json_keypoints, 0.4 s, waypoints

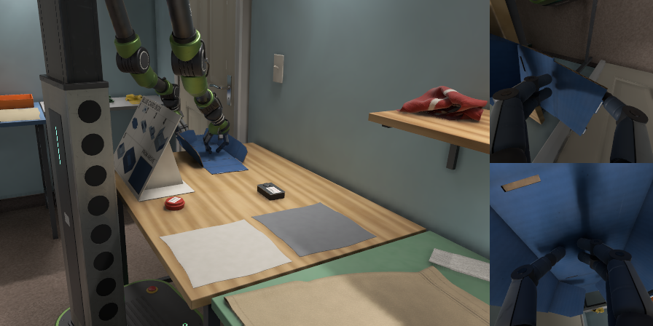R 498 185 22, 3 37 -93, -92 37 11, 17, tips 0 -17 146, 12 17 147, -12 17 146. L 495 437 13, 13 -49 -86, 21 86 -46, 60, tips 0 39 146, 12 -37 146, -12 -37 146. Base. Camera -481 -1243 537, 60 74 -32, 78 -62 3
{"right": {"points": [494.0, 141.1, 134.0, 515.3, 178.3, 20.4, 481.0, 192.0, 24.6], "thumb": [0.0, -17.4, 145.5], "index": [11.5, 17.0, 146.9], "middle": [-11.5, 16.7, 146.4]}, "left": {"points": [479.5, 496.2, 116.2, 503.5, 471.3, -5.4, 487.2, 402.7, 31.3], "thumb": [0.0, 39.5, 145.7], "index": [11.5, -37.1, 146.4], "middle": [-11.5, -37.1, 146.5]}, "base": [0.0, 0.0, 0.000]}

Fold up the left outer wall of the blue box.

{"right": {"points": [491.1, 137.3, 121.4, 516.7, 171.4, 6.5, 471.3, 189.8, 12.5], "thumb": [0.0, -29.0, 149.0], "index": [11.5, 16.6, 147.8], "middle": [-11.5, 16.8, 146.3]}, "left": {"points": [477.2, 484.6, 156.3, 502.0, 462.3, 34.4, 485.6, 393.3, 69.3], "thumb": [0.0, 38.3, 145.7], "index": [11.5, -37.3, 146.5], "middle": [-11.5, -36.9, 146.5]}, "base": [0.0, 0.1, 0.000]}
